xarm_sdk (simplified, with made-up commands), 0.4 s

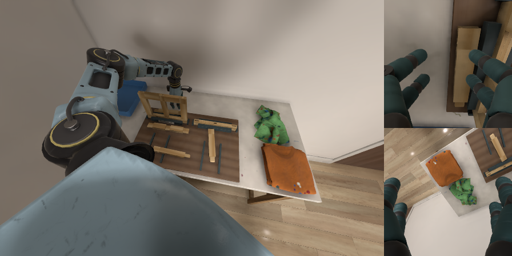R 412 -157 616, 0 0 -100, 0 100 0, 112, tips 19 -66 131, 19 66 131, -19 66 131, -19 -66 131. L 482 491 82, -1 0 -100, -84 -54 1, 50, tips 19 33 131, 19 -33 131, -19 -33 131, -19 33 131. Base. Head 41 56. Camera 107 48 660, 42 36 -83, 65 -76 0
right.set_servo_cartesian([411.7, -157.0, 615.7, -179.9, -0.1, -180.0])
right.set_gripper_position(850)
right.move_thumb(18.6, -65.8, 131.2)
right.move_index(18.6, 65.7, 131.2)
right.move_middle(-18.6, 65.7, 131.2)
right.move_ring(-18.6, -65.7, 131.2)
left.set_servo_cartesian([482.4, 491.3, 82.3, 179.7, 0.4, -57.6])
left.set_gripper_position(377)
left.move_thumb(18.6, 32.8, 131.3)
left.move_index(18.6, -33.0, 131.4)
left.move_middle(-18.6, -33.0, 131.4)
left.move_ring(-18.6, 33.0, 131.3)
base.move(0.0, 0.0, 0.0)
head.move(40.7, 56.1)

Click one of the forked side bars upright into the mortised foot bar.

right.set_servo_cartesian([412.0, -157.1, 615.6, -180.0, -0.1, -180.0])
left.set_servo_cartesian([483.2, 490.5, 74.0, 179.9, 0.0, -57.5])
left.set_gripper_position(380)
left.move_thumb(18.6, 33.0, 131.3)
left.move_index(18.6, -33.5, 131.6)
left.move_middle(-18.6, -33.5, 131.6)
left.move_ring(-18.6, 33.6, 131.6)
base.move(0.0, -0.2, 0.0)
head.move(40.5, 56.0)
